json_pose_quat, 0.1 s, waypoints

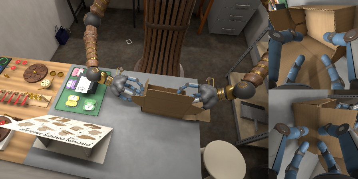R 643 -119 88, 3 88 -47, 72 31 63, 39, tips 0 -30 179, 29 0 178, 0 29 179, -30 0 179. L 661 126 112, 2 -82 -58, -64 43 -64, 73, tips 0 46 179, 46 0 179, 0 -46 179, -45 1 178. Base. Camera 1058 -45 862, -49 -12 -86, -18 98 -4
{"right": {"position": [0.643, -0.119, 0.088], "rotation": [0.191, -0.339, -0.786, -0.480], "gripper": 0.039, "thumb": [0.000, -0.030, 0.179], "index": [0.029, 0.000, 0.178], "middle": [0.000, 0.029, 0.179], "ring": [-0.030, 0.000, 0.179]}, "left": {"position": [0.661, 0.126, 0.112], "rotation": [0.148, 0.306, -0.833, 0.436], "gripper": 0.073, "thumb": [0.000, 0.046, 0.179], "index": [0.046, 0.000, 0.179], "middle": [0.000, -0.046, 0.179], "ring": [-0.045, 0.001, 0.178]}, "base": [0.000, 0.000, 0.000]}

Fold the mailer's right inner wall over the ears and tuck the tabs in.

{"right": {"position": [0.644, -0.094, 0.088], "rotation": [0.193, -0.339, -0.784, -0.484], "gripper": 0.040, "thumb": [0.000, -0.031, 0.178], "index": [0.031, 0.000, 0.178], "middle": [0.000, 0.030, 0.179], "ring": [-0.031, 0.000, 0.178]}, "left": {"position": [0.659, 0.125, 0.104], "rotation": [0.148, 0.304, -0.833, 0.439], "gripper": 0.081, "thumb": [0.000, 0.055, 0.181], "index": [0.045, 0.000, 0.179], "middle": [0.000, -0.047, 0.179], "ring": [-0.055, 0.007, 0.181]}}
